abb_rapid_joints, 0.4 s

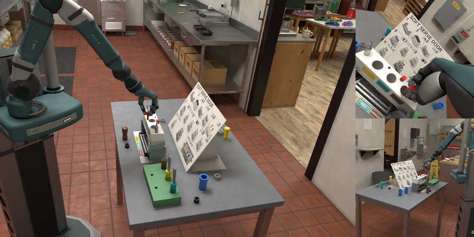R joints -58 17 128 -3 -1, 303 418 1070, 2 1 -100, 51 86 2, 7, tips 15 34 124, 21 58 125, 4 56 125. Torso joints 748. Base. Camera 1157 -431 1714, -55 68 -49, 75 65 7
MoveAbsJ [-58.1,16.7,128.5,-3.2,-1.3], vmax, fine, tool0;
g_MoveTo 7.5;
Set_thumb [15.2,34.5,124.2];
Set_index [21.0,58.1,125.3];
Set_middle [4.0,55.7,125.1];
Set_torso [747.9];
Set_base [0.0,0.0,0.0];

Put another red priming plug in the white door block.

MoveAbsJ [-66.1,24.7,117.2,-0.4,-1.0], vmax, fine, tool0;
g_MoveTo 0.0;
Set_thumb [16.0,45.5,121.0];
Set_index [20.6,50.3,122.5];
Set_middle [4.7,52.9,124.1];
Set_base [0.2,0.0,0.0];
